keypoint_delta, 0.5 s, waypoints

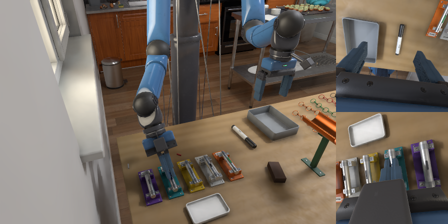R -10 539 463, 31 78 -55, -94 17 -29, 3. L 336 390 665, -3 100 -7, -95 -5 -32, 94. Camera 1442, -2 56 83, 100 3 0

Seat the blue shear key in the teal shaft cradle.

R520498504463511494471503497 L500500500
